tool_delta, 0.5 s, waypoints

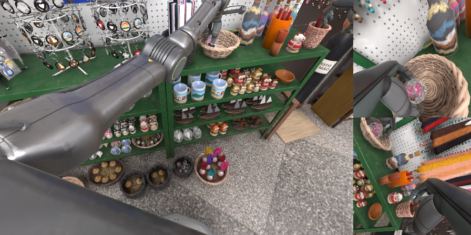R 598 258 656, 43 80 42, -45 -21 87, 60, tips 17 16 148, 28 94 149, 8 95 149, -12 48 78, -25 47 71. L 168 392 790, 0 100 0, -5 0 -100, 69, tips 18 -12 148, 28 -99 149, 8 -99 149, -11 -48 79, -26 -47 71. Camera 1300, 0 78 63, 100 0 0

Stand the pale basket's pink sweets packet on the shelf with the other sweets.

R500500500500500500499t500500500i500500500m500500500l500500500 L500500514500500500501t500499500i500501500m500500500r500501500l500500500
